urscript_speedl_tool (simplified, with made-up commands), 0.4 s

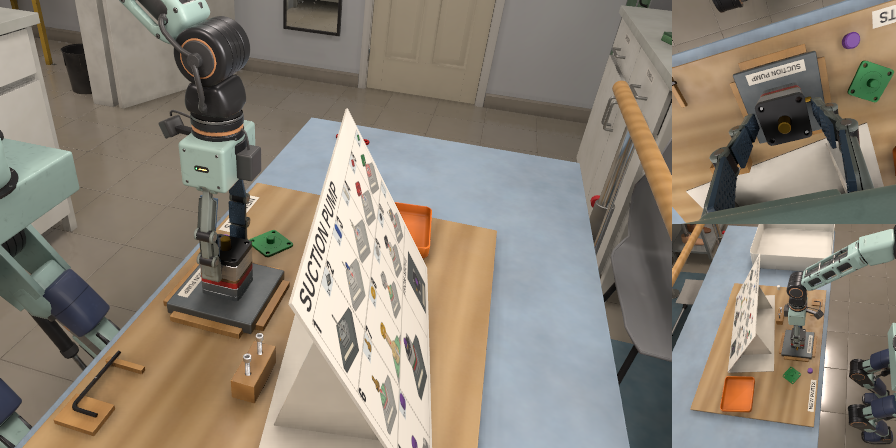R -128 468 642, 0 100 1, 28 -1 96, 74. Base. Camera 569, 3 54 84, 100 -6 0

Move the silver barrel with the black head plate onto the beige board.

speedl(in_tool([0.000, 0.000, 0.000, 0.00, 0.00, 0.00]), a=5)
rq_move(171)
set_base([0.000, 0.000, 0.000])
